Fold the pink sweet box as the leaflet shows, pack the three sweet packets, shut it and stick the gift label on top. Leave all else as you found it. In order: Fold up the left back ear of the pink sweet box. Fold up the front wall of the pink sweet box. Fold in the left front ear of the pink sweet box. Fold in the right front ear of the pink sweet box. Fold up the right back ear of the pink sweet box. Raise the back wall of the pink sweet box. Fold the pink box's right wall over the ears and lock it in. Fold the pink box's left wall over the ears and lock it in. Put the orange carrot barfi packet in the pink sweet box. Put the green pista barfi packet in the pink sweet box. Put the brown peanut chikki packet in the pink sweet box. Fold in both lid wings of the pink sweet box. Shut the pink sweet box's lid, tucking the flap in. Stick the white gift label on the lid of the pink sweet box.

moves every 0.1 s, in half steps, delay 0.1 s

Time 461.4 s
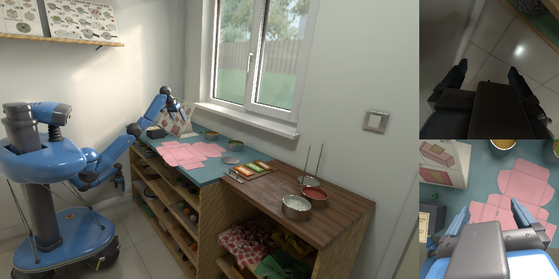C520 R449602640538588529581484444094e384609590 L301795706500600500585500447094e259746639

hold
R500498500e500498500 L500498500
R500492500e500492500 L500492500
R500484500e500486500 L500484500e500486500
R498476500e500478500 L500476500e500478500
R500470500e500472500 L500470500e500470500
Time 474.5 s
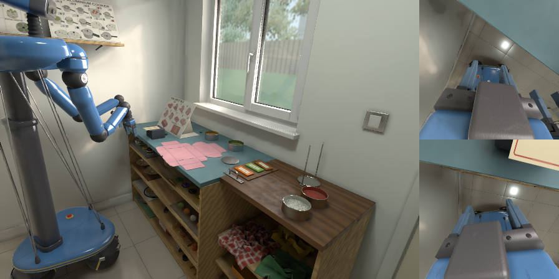C520 R355642658511598518585500447074e334614576 L323640701506600498585494447050e269603643

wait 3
R500498500
L500498500
R500498500
hold
hold
R500484500504500499500 L500484500505500495500
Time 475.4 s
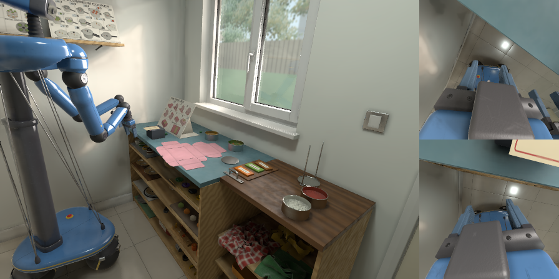C520 R355643658511598518585500447074e333614575 L323640701506600498585494447050e269603643

R500468502510500498500 L502466502510500490500
R500450502513498495500 L503450504516498487500
R501436504517498494500 L503438505519498482500
R501432504519498494500 L505434505521498482500
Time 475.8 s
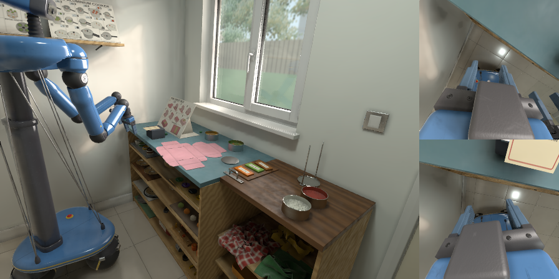C520 R355634659513596526585502447074e333615574 L323632701515599508584491447050e268605641

R501434504520500496500 L505436505521498482500
R501448504516500497500 L505448503517498484500
R501462504509500496500 L503460504514498489500
R500480502 L503478504507500494500
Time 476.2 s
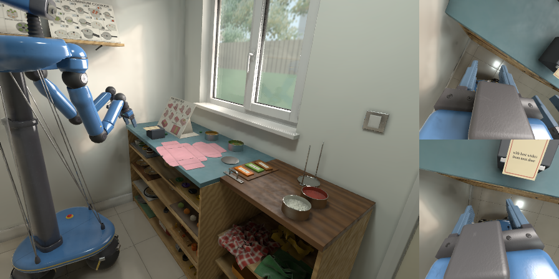C520 R355621660516591538585506448074e333615574 L324619702527594522584488447050e265607638

R500494500502500500500
L500500500
hold
hold
B503495495
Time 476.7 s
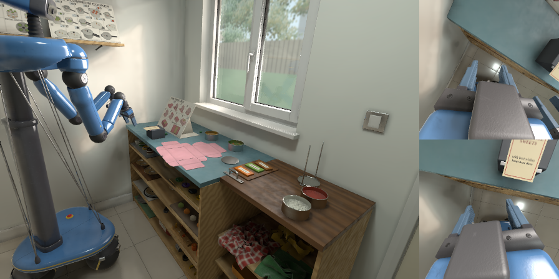C520 R356619660517590539585507448074e333615574 L324617703529593524583488446050e265607638

B508487486
B514479477
B519471469
B523462461
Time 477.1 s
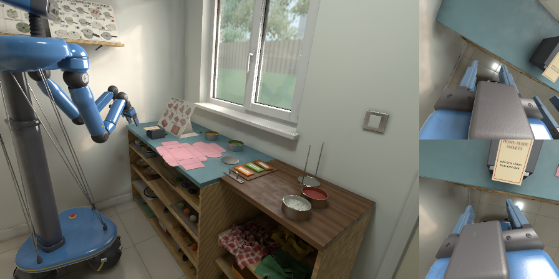C520 R364619656519590539583506445074e340615572 L335617700530593522581487443050e274607638

B526456455
B528452450
B530449446
B530448445
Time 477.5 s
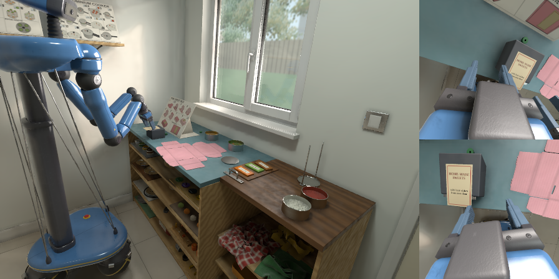C520 R400619642523590536575507434074e363615561 L377617689532593518573488432050e307607636

B531448445
B530449446
B528452450
B525457455
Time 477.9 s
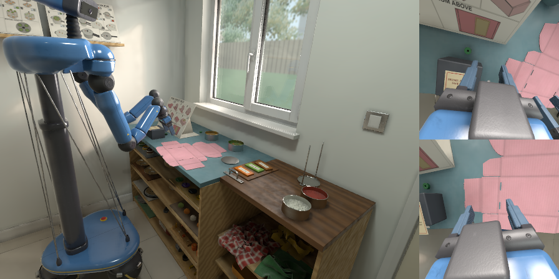C520 R440620617529591531563507422074e389615544 L425617668535593512560488421050e347607627

B522464461
B518471468
R495498503 B513479477
B508488487
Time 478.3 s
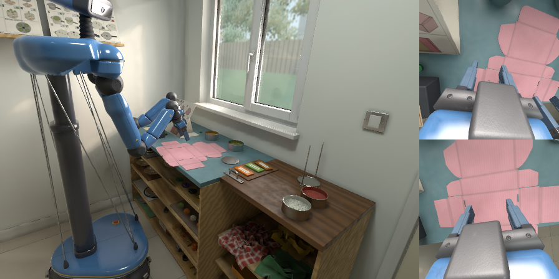C520 R466620594532590528553507415074e406615529 L457617646536593508550488414050e374607616

hold
hold
hold
hold
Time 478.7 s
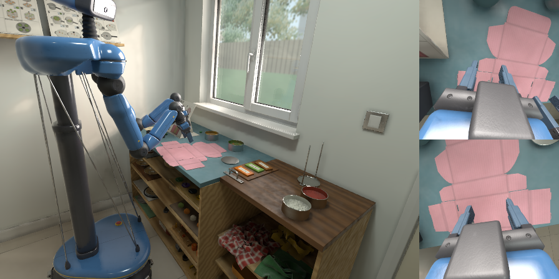C520 R469619590533590527551507414074e409615526 L462617643536593507548488413050e379607614

hold
hold
R500496500 L500494500
R498484500e500484500 L498484500e500484500
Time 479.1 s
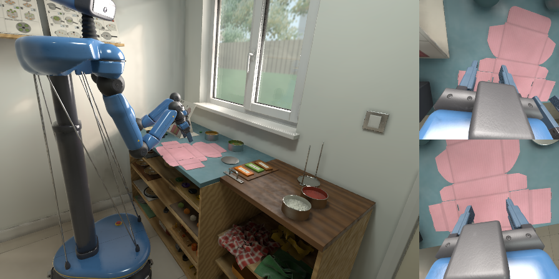C520 R470620590533590527551507414074e409615526 L462617642536593507548488413050e379607614

R498468500e500468498 L498470500e498468500
R498458500e500458500 L498458500e500460500
R500452498e503458504 L500450498e504458501
R500452500e503458504 L502452500e504458501
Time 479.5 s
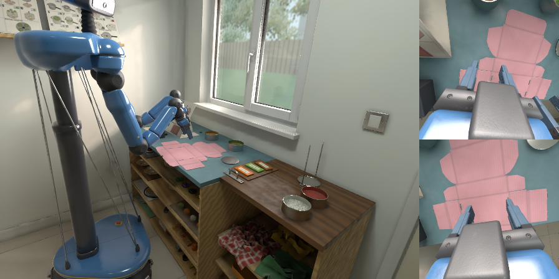C520 R469613590533590527551507414074e409609526 L462611643536593507548488413050e379601614

R500454500e503458504 L500456500e502458502
R500458500e502460502 L498458500e500460500
R500460500e500460500 L500458500e500460500
R500460500e500460500 L500460500e500460500
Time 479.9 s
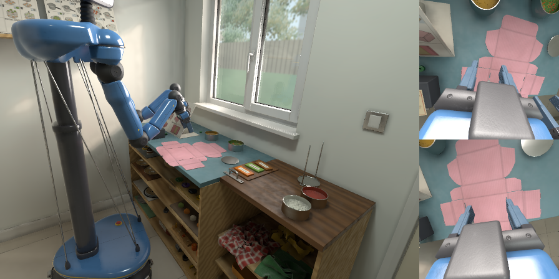C520 R469603590533590527551507414074e410599526 L462600643536593507548488413050e380592614

R500460500e500460500 L500462500e500460500
R500460500e500460500 L500462500e500460500
R500462500e500460498 L500460500e500460500
R500462500e500460498 L500460500e498460500
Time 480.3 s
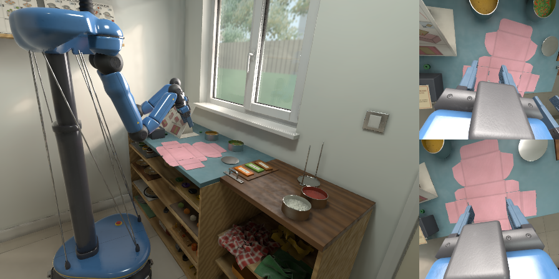C520 R469594590533590527551507414074e410590527 L462592643536593507548488413050e380583614

R500462500e498460498 L498462500e498460498
R500468500e497462495 L498468498e495462497
R498480498e495472495 L500480498e495472497
R498492498
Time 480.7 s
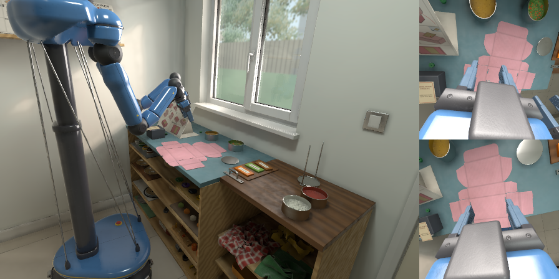C520 R470586590533590527551507414074e409581526 L462583643536593507548488413050e380574614

R500498500
hold
hold
hold
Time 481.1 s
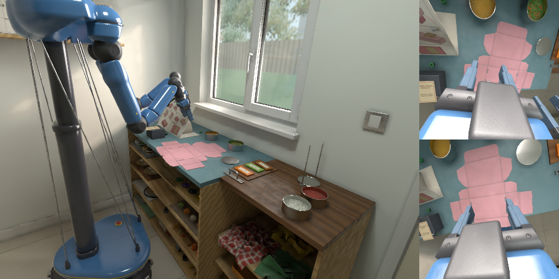C520 R469585590533590527551507414074e409580526 L462583643536593507548488413050e379573614

R498516498498500502500 L498514498499500504500
R497534496496500503500 L495532497497500507500
R497544495495500505500 L495544497496502509500
R495550495495502505500 L495550497496502511500
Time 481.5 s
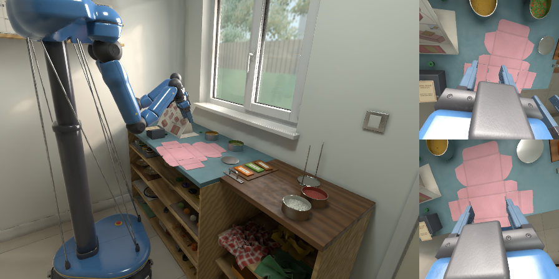C520 R469589590532591526551506414074e408581524 L462586642534594506548488413050e379573613

R497552495495502505500 L495552497497500513500
R497552495493500506500 L495550495497500513500
R495550495493500506500 L495550495496502511500
R495550495495500505500 L495552495496502511500
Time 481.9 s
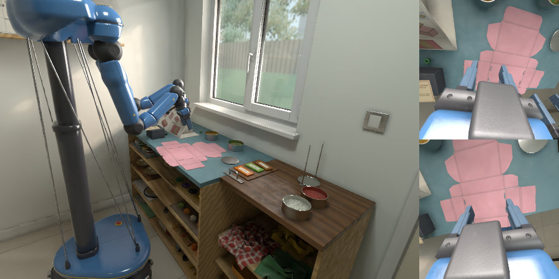C520 R468601589528594521550504413074e406582522 L461598642525597503549490413050e378574613

R495550495495500505500 L495550495496500511500
R495552495495502505500 L495550495496500511500
R497550495495502505500 L495550495496502511500
R497550495495500505500 L495550495496502511500
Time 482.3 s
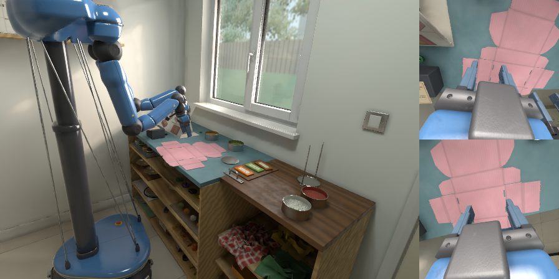C520 R467612588524596517549503413074e405582520 L460610641516599500549492413050e378574613

R497550495495500505500 L495550495496502511500
R497548495495500505500 L495550497496500511500
R495544495495500505500 L495544497496500511500
R495536497495502505500 L497536496496502509500
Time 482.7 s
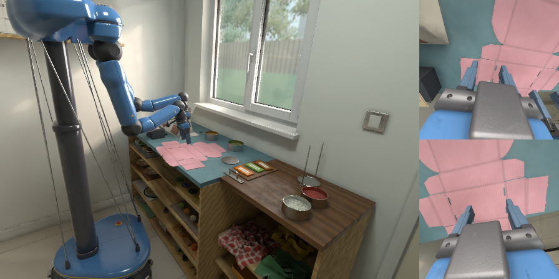C520 R467624587520597512549501413074e404582519 L459621640507600496549493413050e380573613

R498520498 L498520498
hold
hold
hold
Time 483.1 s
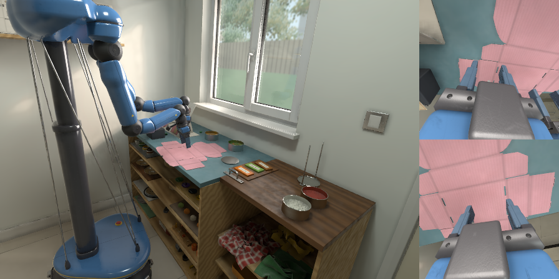C520 R466629586518598510548500412074e404582520 L458626639503600494548494413050e382572614

L500500498
hold
R500510500 L500508500
R500528500 L500524500
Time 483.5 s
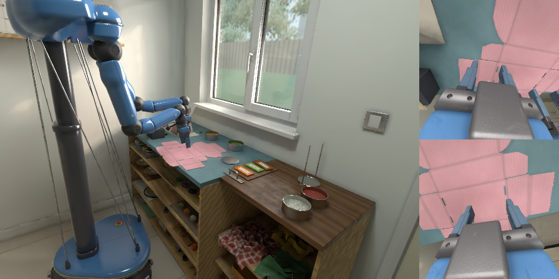C520 R466629586518598510548500412074e404582520 L458627639503600495548494413050e382572614

R500546500 L500538500
R500560500 L500548500
R500558500 L500550500
R500544500 L500542500
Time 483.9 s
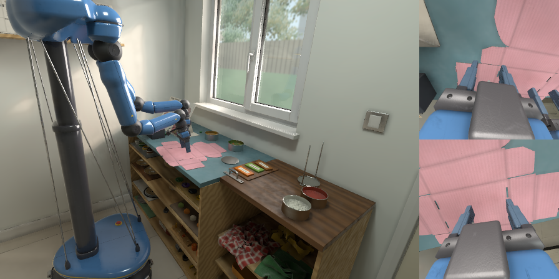C520 R466639586518598510548500412074e404582519 L458634639503600494548494413050e382571614

R500532500 L500528500
R500528500 L500512500
R500520500
R500516498
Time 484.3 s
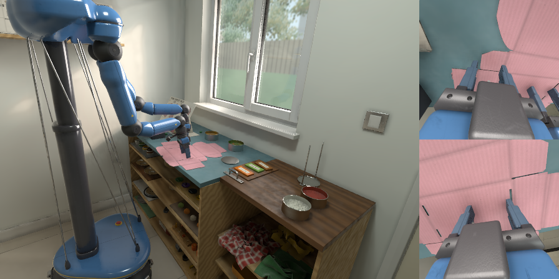C520 R466646586518598510548500412074e404582520 L458641639503600494548494413050e382571614

hold
hold
hold
hold
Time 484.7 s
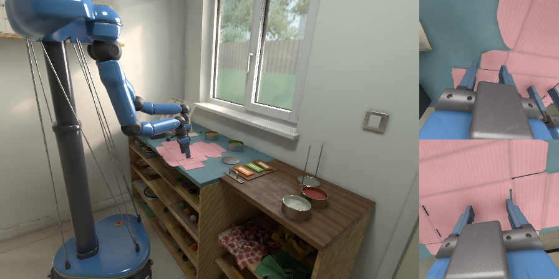C520 R466646586519598510548500412074e404582520 L458641639503600495548494413050e382571614

L502500502
hold
hold
R500518498 L504518501
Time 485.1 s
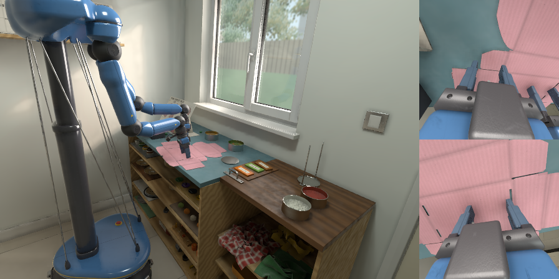C520 R466646586519598510548500412074e404582520 L458641639503600495548494413050e383571614

L504532501
R500520498 L502530502
L502522500
L505514495
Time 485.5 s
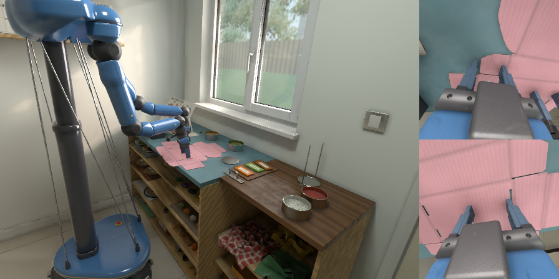C520 R466646586519598510548500412074e404582520 L458646639503600495548494413050e384570615

L510506490
L511504485
L511502485
R498520500 L510494488
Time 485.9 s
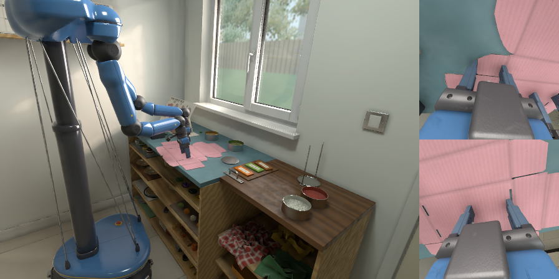C520 R466646586519598510548500412074e404582520 L459647638503600496548495413052e385570614

L510484488
R498520500 L509478486
L511474483
L511472482
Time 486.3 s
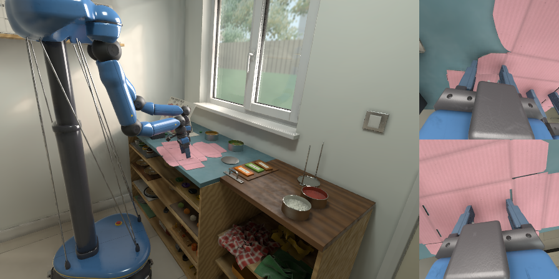C520 R466646586519598510548500412074e404582520 L460643637503600496548495413052e384570613

L511472483
L500484502
L488500521
L489518525
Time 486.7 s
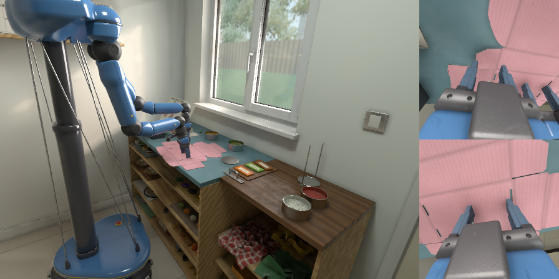C520 R466646586519598510548500412074e404582520 L460638636503600495548494412050e384571613

L495534517
L500538508
L504532499
L508520490
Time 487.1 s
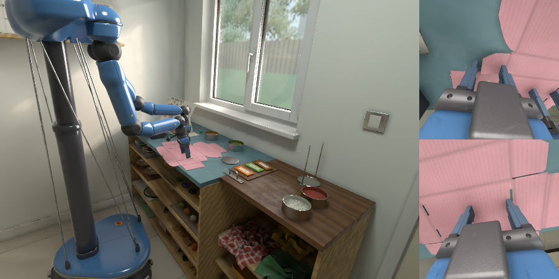C520 R466646586519598510548500412074e404582520 L458645639503600494548494413050e384570615

L513504481
L514482481
L516464478
L525456462
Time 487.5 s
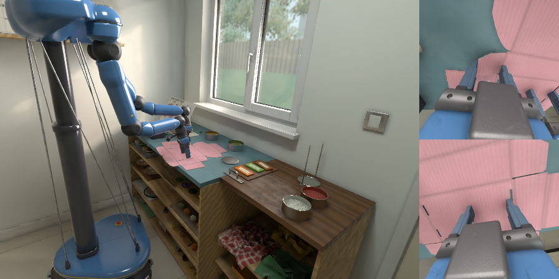C520 R466646586519598510548500412074e404582520 L460643636503600495548494413051e384570614

L530458449498500500497
L532476447
L530494455
L525506462
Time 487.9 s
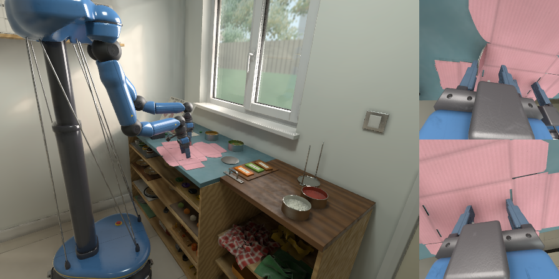C520 R466646586519598510548500412074e404582520 L465635626503600495548494413048e387569610

L522516467498500498497
L518526470495500497500
L517534474495500497497
L514536481
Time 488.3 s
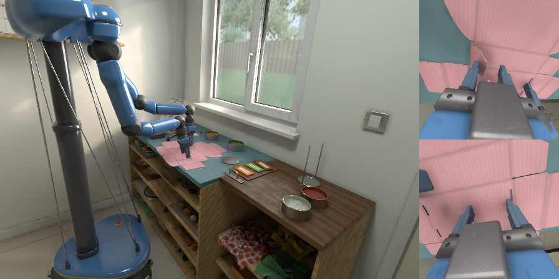C520 R466646586519598510548500412074e404582520 L470639618504600493548492413042e390567608

L510532490500500500497
L507526494
L505520497500500500497
hold
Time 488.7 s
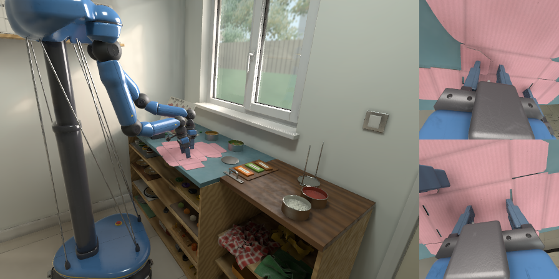C520 R466646586519598510548500412074e404582520 L471645616504600493548492413037e393565607

L502510502498500498497
hold
L504510499498500500497
hold
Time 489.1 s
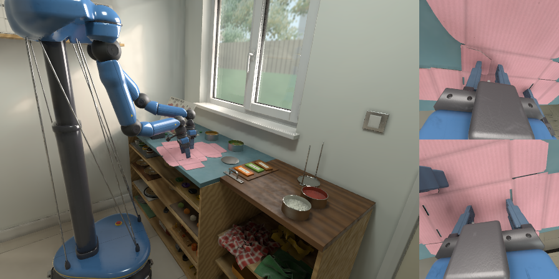C520 R466646586519598510548500412074e404582520 L471645616504600493548492413032e393565607

L504508497498500498497
hold
hold
hold
L505504495
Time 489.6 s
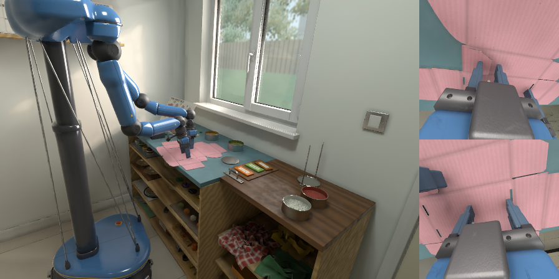C520 R466646586519598510548500412074e404582520 L471645616504600493549492413029e393565607

L505482495
L504454499
L493428518
L482422534500502500503
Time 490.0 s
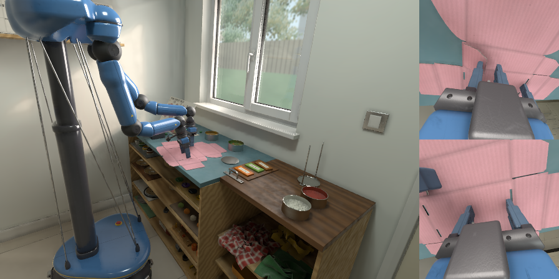C520 R466646586519598510548500412074e404582520 L471638616505600492548491413029e392566607

L478452525500512502500
L479486506502522502507
L478502494502530502500
L476502491502534500512
